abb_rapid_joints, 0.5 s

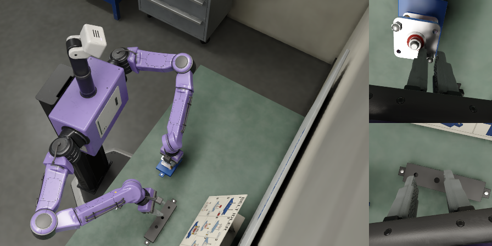R joints 104 79 64 134 41 66 32, 474 -245 135, 51 14 -85, 26 -97 0, 41. L joints 105 15 66 101 79 80 138, 425 -10 100, -1 0 -100, 98 -18 -1, 14. Torso joints 814. Base. Camera 706 -690 1775, -16 47 -87, 92 38 4
T_ROB_R: MoveAbsJ [104.0,78.6,64.2,133.6,41.3,66.0,31.6], vmax, fine, tool0;
T_ROB_R: g_MoveTo 40.5;
T_ROB_L: MoveAbsJ [104.8,14.7,65.7,101.2,78.6,80.1,138.0], vmax, fine, tool0;
T_ROB_L: g_MoveTo 14.1;
Set_torso [814.3];
Set_base [0.0,0.0,0.0];

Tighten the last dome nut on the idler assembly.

T_ROB_R: MoveAbsJ [103.9,78.6,64.2,133.6,41.2,65.9,31.7], vmax, fine, tool0;
T_ROB_L: MoveAbsJ [105.9,14.3,64.6,101.6,79.6,78.7,116.4], vmax, fine, tool0;
T_ROB_L: g_MoveTo 0.1;
